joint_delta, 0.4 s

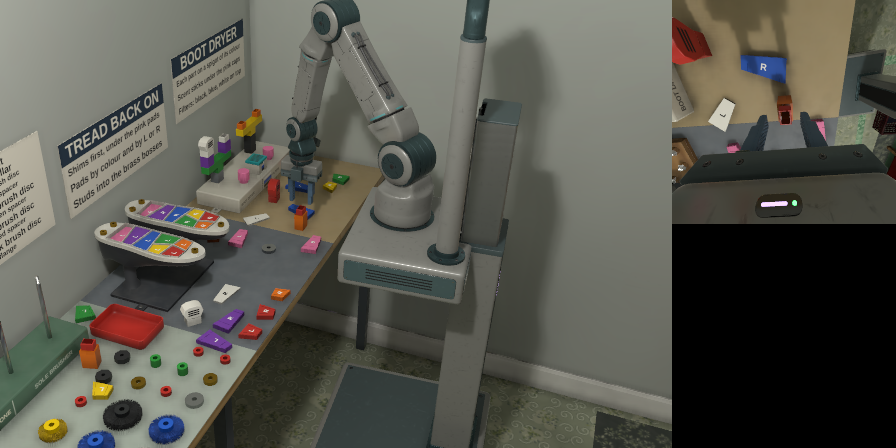R joints 25 34 -2 131 6 14 61, 387 -169 97, 0 0 -100, -100 7 0, 46. Torso joints 588. Base. Camera -201 1641 1174, 22 -82 -52, -96 -27 3

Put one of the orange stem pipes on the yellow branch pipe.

R498514502500505486504491 B500500500
